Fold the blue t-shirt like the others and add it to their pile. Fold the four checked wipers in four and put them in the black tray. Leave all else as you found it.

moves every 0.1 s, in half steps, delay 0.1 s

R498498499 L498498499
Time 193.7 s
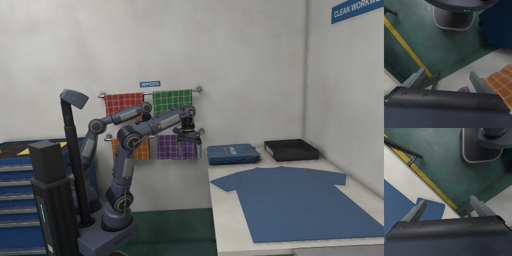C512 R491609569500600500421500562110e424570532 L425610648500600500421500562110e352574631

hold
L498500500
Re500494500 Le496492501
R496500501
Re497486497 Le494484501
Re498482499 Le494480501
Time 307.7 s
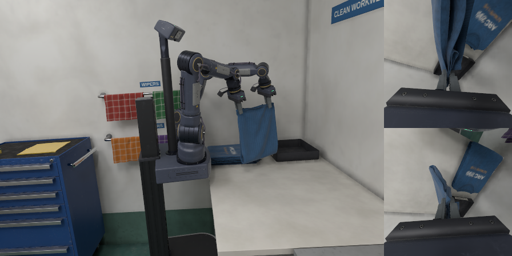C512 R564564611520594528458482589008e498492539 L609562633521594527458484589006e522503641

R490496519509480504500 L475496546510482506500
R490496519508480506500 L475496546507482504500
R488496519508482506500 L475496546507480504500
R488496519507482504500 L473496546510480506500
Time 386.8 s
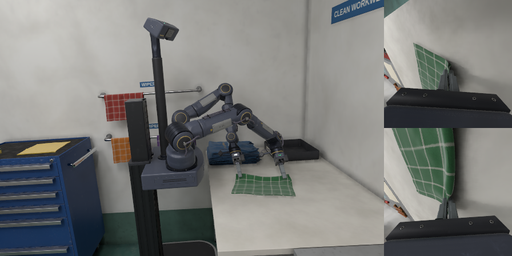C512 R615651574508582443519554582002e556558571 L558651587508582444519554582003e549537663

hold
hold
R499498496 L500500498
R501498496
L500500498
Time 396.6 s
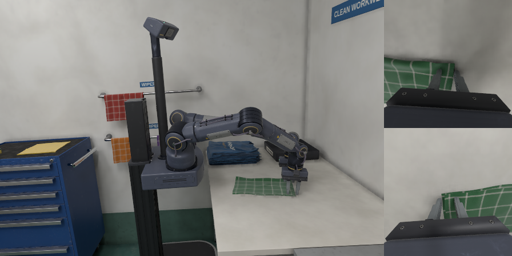C512 R611655540496599510403494522024e554554506 L619655572492599493597506477023e556580613

R488502503500498502494 L483504504499500502494
R488504503 L483504504
R490504502500500500493 L487504505500500502494
R490504502 L486504503
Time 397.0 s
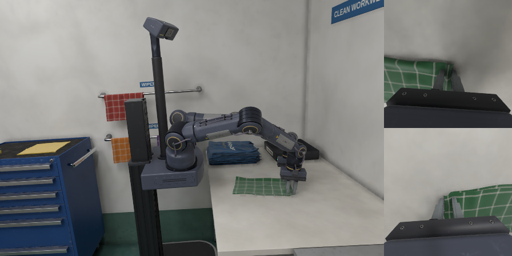C512 R610655540495599510403493521013e554553506 L617655573491599493597507477012e558577617

R490504502500500500496 L488504503500500500496
R488504503 L488504503
R490504502500500500495 L491504504
R490504501 L489506505
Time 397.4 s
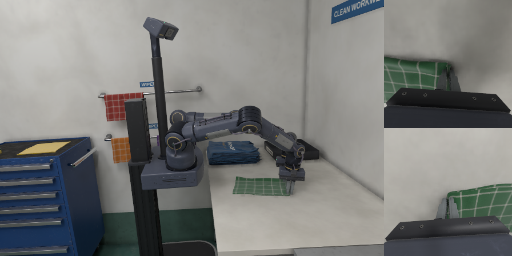C512 R608655541495599510403493522002e553552505 L616655573492599493597507477007e558575620

R492504500
L493504504
hold
hold
R494506500
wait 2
R488484501500500502500 L489482505500500502500
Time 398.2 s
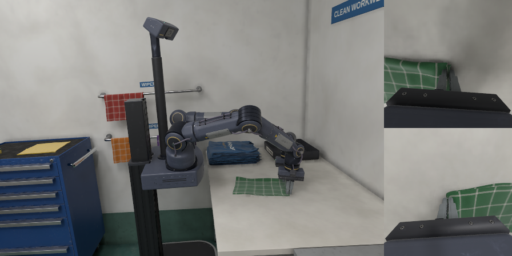C512 R608655541496599510403494522002e553552505 L615655573491599493597507477007e559574621

R480462503501500506500 L483460506501500504500
R476448504 L479446507501500504500
R473448507499500504500 L475446506501500504500
R471452507498500499500 L473452507500500498500
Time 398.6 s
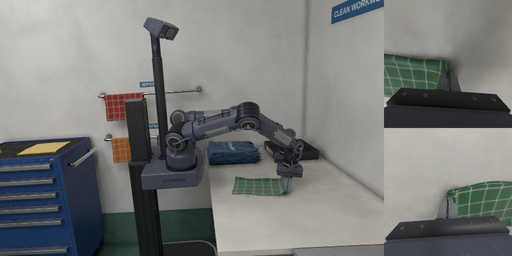C512 R604647541493599511403491522002e550545504 L612647574489599494597509477007e559565625

R469456508498500492500 L470456510498500492500
R463458509498500490500 L462458512497500488500
R461462510497502488500 L459462510497498488500
R457468511497502488500 L457468511498498490500
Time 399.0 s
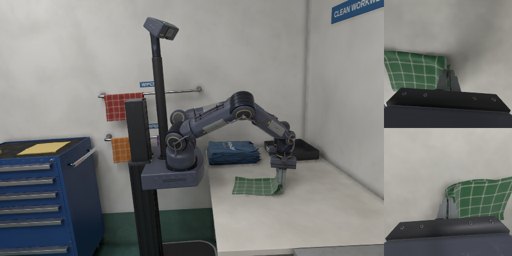C512 R598639542497600509403495522002e545536503 L606639575494600493597504477007e558554633

R455474511497500488500 L455472511497500488500
R455480511497500486500 L454480514497500486500
R455484511496502483500 L454486514496498483500e480452534
R451488511495502481500 L452488512496498483500
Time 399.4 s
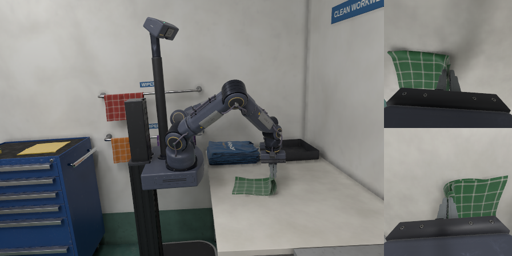C512 R588633545509599507403507523002e536522504 L596633578505599490597493478007e553538643

R449490511495502481500 L450488513496498483500
R449492511495502481500e474460527 L450492513495498481500
R452496512496502483500e480464534 L452496512495498481500
R452500512496502483500e486468543 L452500512496500483500
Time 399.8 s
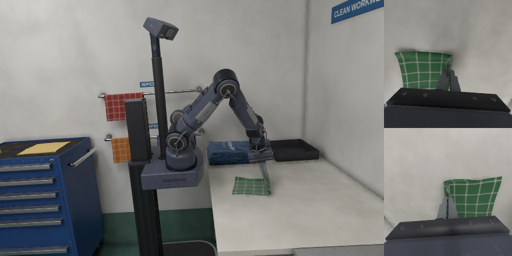C512 R579631547522598504405520524002e531515508 L587631580518598487596480480007e549529645

R451506511496502483500 L452506512497500482500
R453514510494502483500 L454514512497498482500
R455520510494502483500 L455518511496498483500
R455526510496502483500 L456524513496498483500e487486464
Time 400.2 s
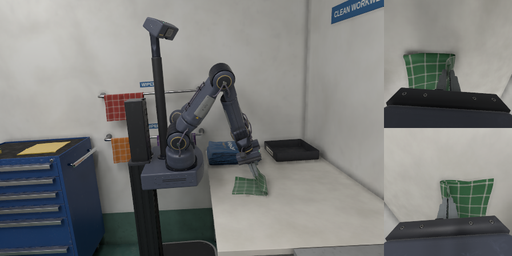C512 R568634549535594499409534523002e530510517 L576633582532593484592465481007e540518638

R459526510497502482500 L457528511496498485500e503506479
R475516508499502488500 L473518507498498490500e508510490
L490504502
hold
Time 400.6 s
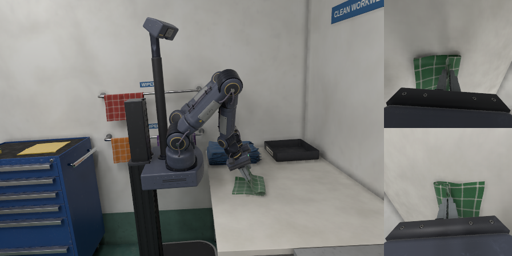C512 R561638551544590498413543524002e536516515 L569638584541590483589457483007e541519635

hold
hold
hold
L500500500
hold
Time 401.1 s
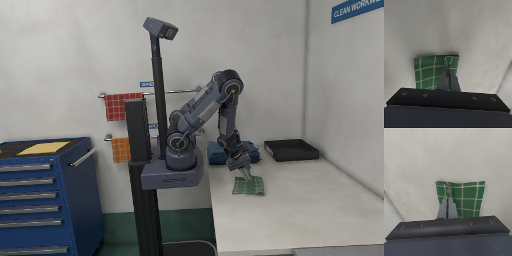C512 R561638551544590498413543524002e536516515 L569638584541590483589457483007e541519635

L500500500
hold
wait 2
R486508502498500492500 L485508504499500494500
R474518505497500486500 L473516507497498486500
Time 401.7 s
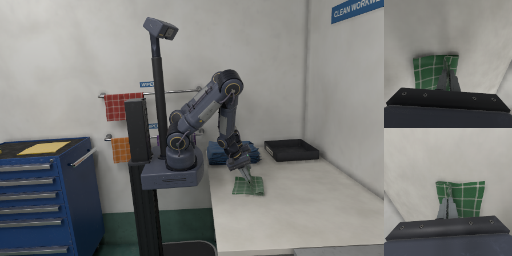C512 R560639551545589497414545524002e538518515 L568639584542589482588455483007e542520635

R471522507496502483500 L469522508496498485500
R473522507496502483500 L470522506496498485500
R473524507496502485500 L472524505496500485500
R475526506497502486500 L475526506497500486500
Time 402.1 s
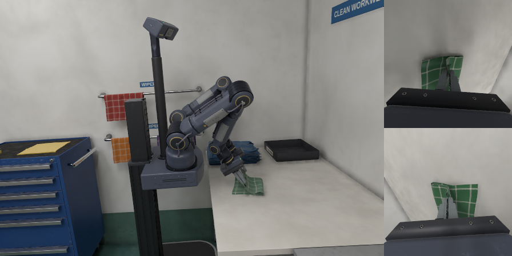C512 R555644552555583494420555523002e550532519 L562644585552583480582445486007e548529635

R477528506497500486500 L479528505497498486500
R479528505497500488500 L479528505497498488500
R486518503498500492500 L486518503
hold
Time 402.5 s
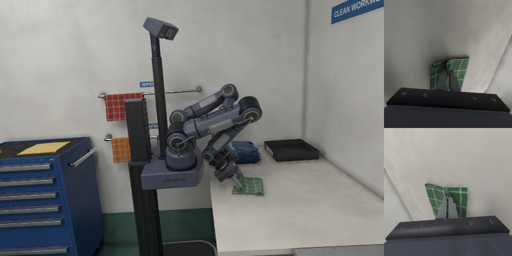C512 R551649553562578493424561523002e558548525 L558649586558579479578439488007e553539632

L498498500500500498500
hold
hold
R502496500500502500510 L502496501500500500505
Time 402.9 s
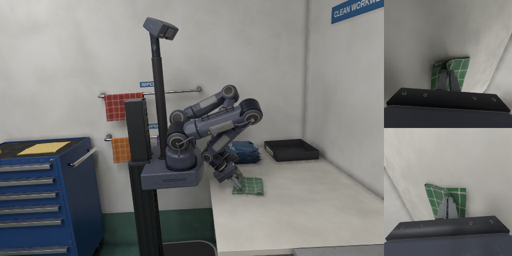C512 R551649553562578493425562522002e558548525 L558649586558578479578439488007e553539632

R506492499500500500522 L506494500500500500517
R508492498 L508492500
R507492496500500500534 L508492498500500500524
R508492498 L508492498
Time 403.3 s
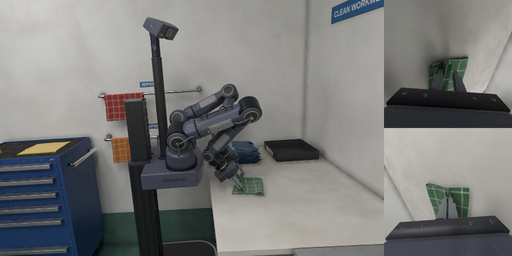C512 R553648553562578493424561523013e557545523 L560648586558578479578439488036e553537633

R506490499 L506492499
R502494500 L502494500
L500496500
hold
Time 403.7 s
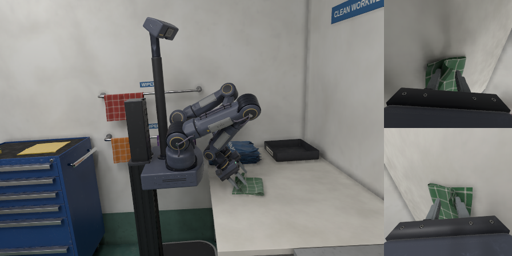C512 R554647552562579493424561523036e556542522 L561647585558578479578439488036e552536633

R498496500 L498496500
R492482502 L493482504
R486466502 L487466505
R484458502 L483458506
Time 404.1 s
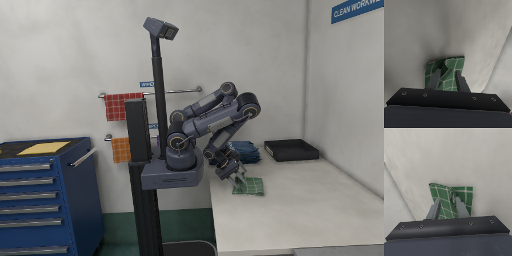C512 R552643552562578493424561523036e554539522 L560643586558578479578439488036e550532634

R484458502 L483458504
R484458502 L485458506
R485460504 L487460505
R490474502 L490476502
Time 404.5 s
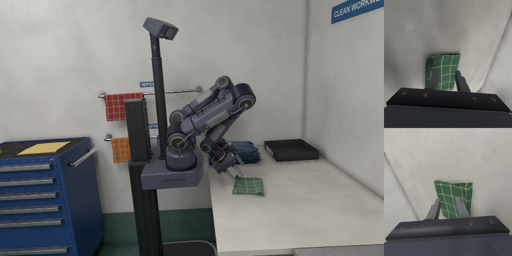C512 R549635553562578493424561523036e549529522 L557634587558578479578439488036e545524637

L494492501
hold
hold
B501499499
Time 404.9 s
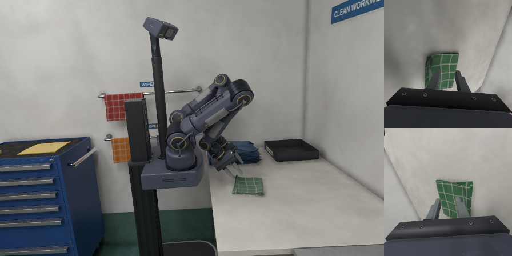C512 R549634553562578493424561523036e548527522 L557634587558579479578439488036e544523637

B508495495
B521489490
B531483485
R505502497 B531483485
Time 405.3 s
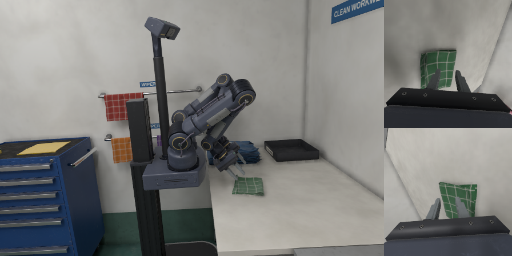C512 R556634547561578491425562525036e553527516 L564634581558578477578439486036e553523631

B523487488
B509495495
R489494507500500498500
hold
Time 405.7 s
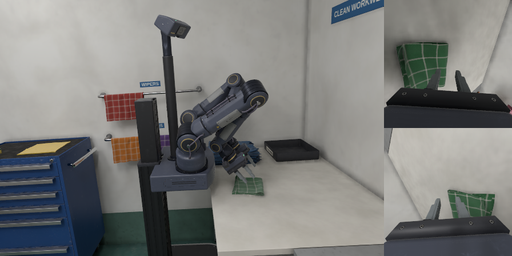C512 R560633541561578490426561527036e558527511 L570633575557578476577439484036e560523626

hold
hold
hold
hold
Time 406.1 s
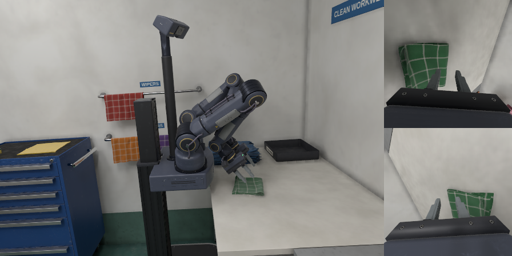C512 R561634542561578490426562527036e558527511 L570634575557579476577439484036e560523626

R515480480509506504503 L505502497506500509500
R532460457519514510504 L513504493511498520503
R536450445523516511500 L513504486512498524500
R533450450523514511506 L511504487513498526505
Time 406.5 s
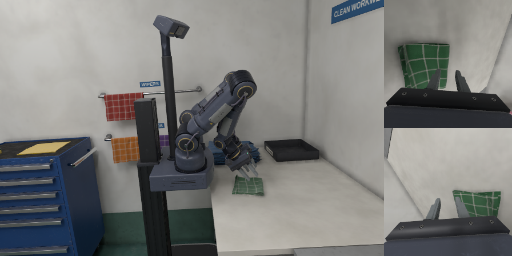C512 R565628536557582493425556537036e546517502 L572634574550585481583447482036e558520626

R528454456523514511500 L512504489513498526500
R527454460523516511500 L514504490510498524500
R519460470519514510500 L510506491509498520500
R512466481516510506500 L507506494508500516500
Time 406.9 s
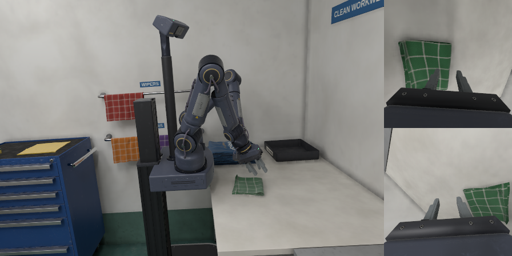C512 R572618525550587501427541554042e513500497 L575636571533594490592466479041e555517623

R508470482516510506500 L504504493508500514500
R508470482514512505503 L502504493506500515500
R508470483511514503500 L504504493503500514500
R504470484509516504500 L507504494503500512500
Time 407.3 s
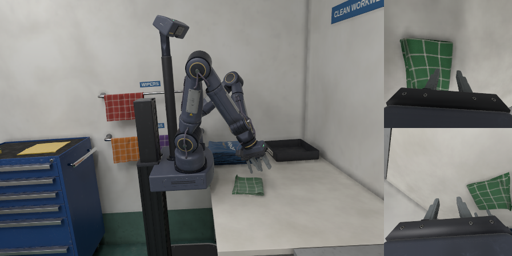C512 R574612521547588506431533565042e504496500 L577637569522597494595477478041e558521624

R503466481512520505500 L506506492503500514500
R503462479514524505500 L508510490504498515500
R503460479514524505500 L509512487504500515500
R501460481514526505500 L507514488504500515500
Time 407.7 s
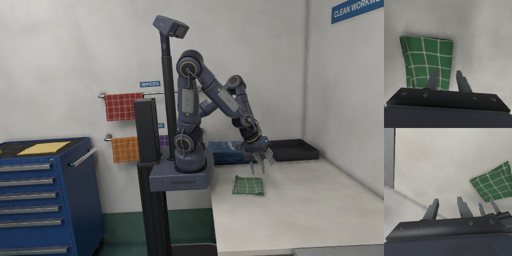C512 R576604516545589506442524578045e496495501 L579639567511599497597488477041e563527625

R500460484514526505500 L505514488504500515500
R500460485514526505500 L505516488504500515500
R501462489514526505500 L507516488504500515500
R500466492512524505500 L505516488503500514500
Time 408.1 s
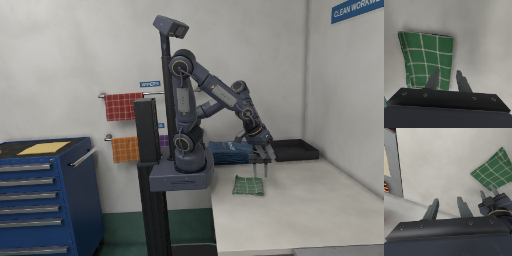C512 R576596513543590507457514589045e490494503 L580643564499600501597501477041e567536624

R499476496507516504500 L502510493502500510500
L500504498
hold
hold
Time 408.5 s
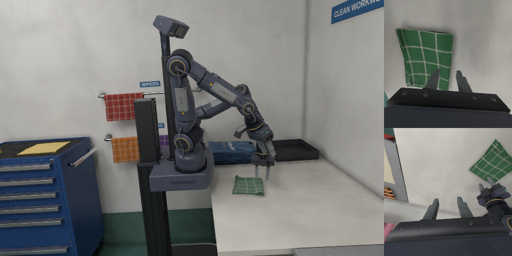C512 R576593512542590507464510593045e488494504 L581644563495600502597505477041e569539623

hold
hold
L497514503498500500500
L495530503
L495536503
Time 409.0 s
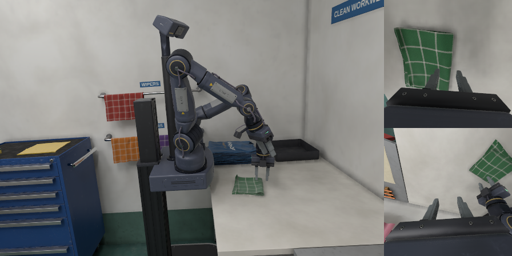C512 R576593512542590507464510593045e488494504 L580648563494600501597506477041e570541623

L496532501
L496520501
hold
hold
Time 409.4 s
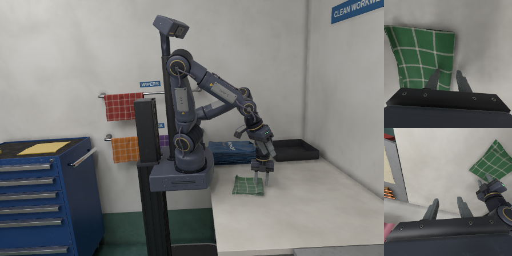C512 R576593512542590507464510593045e488494504 L580652563495600501597505477041e570543621

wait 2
L499500502
L499502502
L497504503
L498504500
L498506500
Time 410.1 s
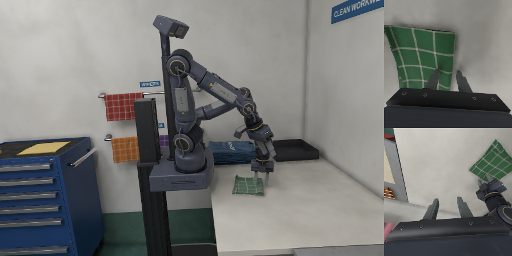C512 R576593512542590507464510593045e488494504 L580653563495600501597505477041e571544621

L498504500
L499504502
L499504502
L499504502
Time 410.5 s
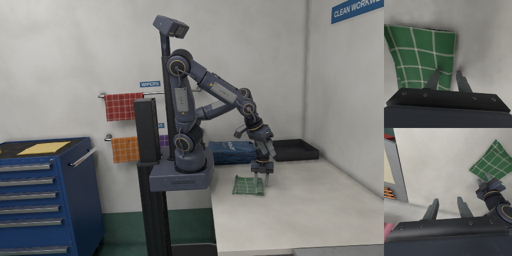C512 R576593512542590507464510593045e488494504 L580654563495600501597506477041e571544621

L498504500
L496504501500500498496
L494504501
L492504502500500500490
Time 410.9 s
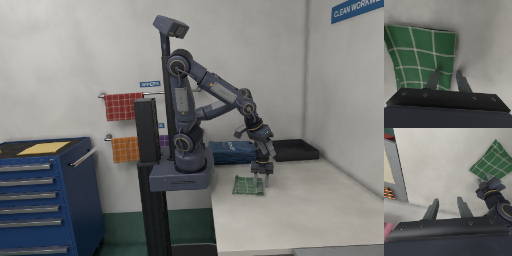C512 R576593512542590507464510593045e488494504 L580655563495600501597505477041e571544620

L491504504
L491504504500500500486
L493504504
L493504504500500498493
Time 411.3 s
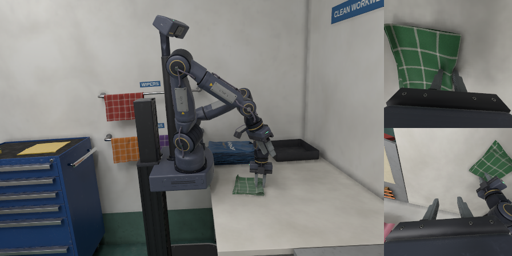C512 R576593512542590507464510593045e488494504 L578655563495600501597505477025e571544620

L493504504
L493504504500500500493
L491504504
L491504504500500500495
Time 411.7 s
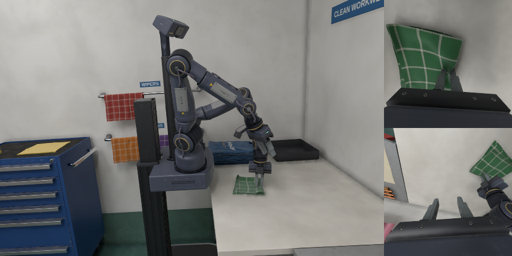C512 R576593512542590507464510593045e488494504 L577655564495600501597505478012e570543620

L491504504
L491504504
L491504504
L491504504
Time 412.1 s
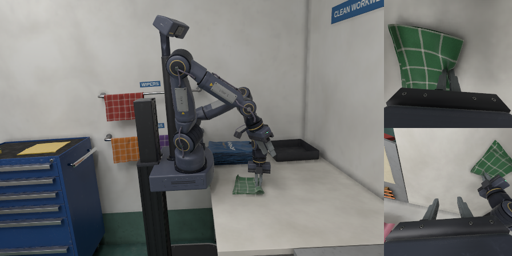C512 R576593512542590507464510593045e488494504 L576655564495600501597505477007e570543620

hold
hold
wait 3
R499482502504510501500 L495478503499500496500
R501464506508522500500 L495450505498498490500
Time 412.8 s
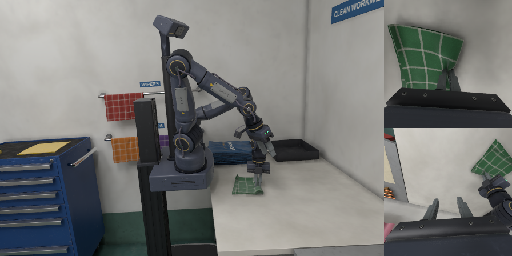C512 R576593512542590507464510593045e487494504 L576654564496600501597505477006e569541620

R502456508510526499500 L497434505497498486495
R503460505511524501500 L498436509497498488500
R503464505511524501500 L502438510499498488500
R503468505508522500500 L507440513498496486500
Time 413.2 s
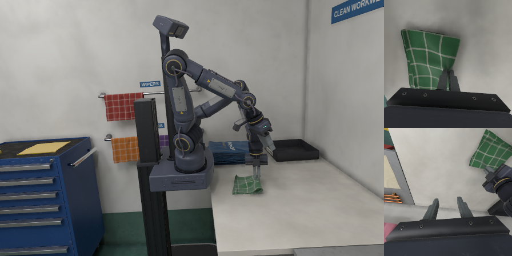C512 R577584513543590506482502598045e483493506 L576641565504600499598495479003e563528623

R501472506508520500500 L513440517498496486500
R501472504508518500500 L521444524497496486500
R501474504508516500500 L528444530496496485500
R501476504508516500500 L532446535498496484500
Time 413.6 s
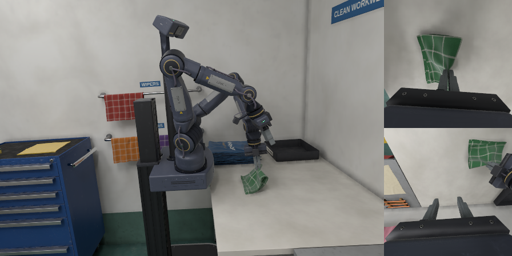C512 R578579514543590506495496600045e481493507 L578630568514599497597486481003e558521627

R501474506508516500500 L534452537498496486500e476472541
R501474506508518500500 L537456538498496484500
R501472506508518498500 L535462540496496485500
R501470506510520498500 L533466539498498486500
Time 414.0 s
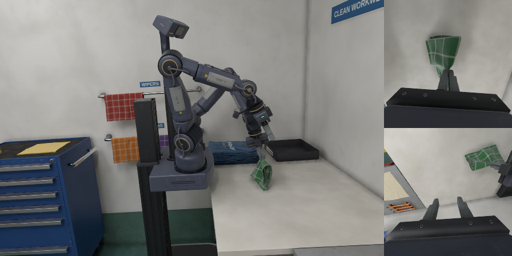C512 R579574515544590506508490599045e480493508 L586620576525597496596475485003e552514636

R502470508510522499500 L533468541499498488500
R502470510510522499500 L535470540498496486500
R503468512510520498500 L536472542498496486500
R501468512510520498500 L537472546498496486500
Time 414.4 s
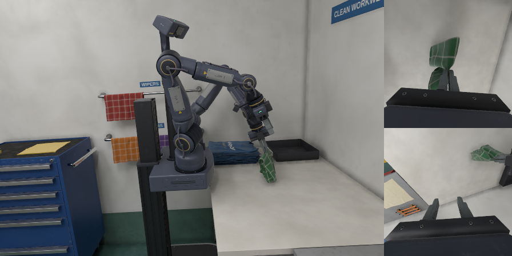C512 R580567516546589505525482595045e477493509 L595613585535593495593464488003e546509643

R502468514510520499500 L539474548498496486500
R502468514510522499500 L540478550499496488500
R503466514510522498500 L542480549499498488500
R502464514510520498500 L543482553498498486500
